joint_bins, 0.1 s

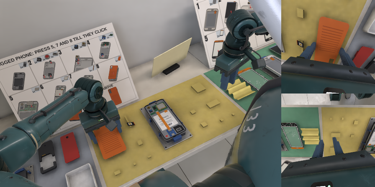R joints 82 58 -88 121 -97 88 -126, 385 -221 920, 0 0 -100, -17 99 0, 30. L joints 82 41 -100 93 83 -75 50, 482 196 843, 0 0 -100, 6 100 0, 77. Torso joints 392. Base. Camera 39 223 1422, 66 -26 -70, -47 -87 -13

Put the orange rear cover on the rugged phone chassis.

128 128 128 128 128 128 128 70 129 129 129 130 129 126 129 174 128 128 128 128
